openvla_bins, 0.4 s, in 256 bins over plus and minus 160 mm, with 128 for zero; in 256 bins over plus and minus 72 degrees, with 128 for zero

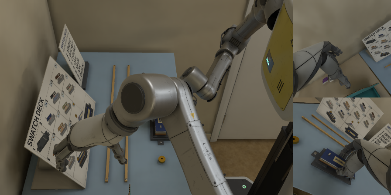R 55 80 1337, -5 69 72, -100 -3 -4, 41, tips 14 21 134, 26 78 136, 8 79 136, -11 47 60. L -112 127 698, -2 69 73, 100 0 3, 104, tips 9 10 133, 25 -112 135, 6 -113 135, -11 -113 131. Base. Camera 1076, 2 -69 -73

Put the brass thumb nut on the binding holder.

128 128 128 128 128 128 133 127 124 128 128 134 128 127 134 128 128 126 132 128 128 128 128 128 128 255 128 128 128 128 128 128 128 128 128 128 128 128 128 128 128
